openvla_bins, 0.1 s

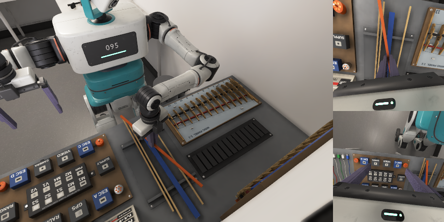R -428 18 608, -1 64 77, 88 -36 30, 128. L -56 128 751, -1 65 76, 68 -55 48, 8. Base. Camera 1535, 1 -64 -77

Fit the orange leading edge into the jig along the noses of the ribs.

128 128 128 128 128 128 255 142 113 140 127 115 112 1 128 128 128
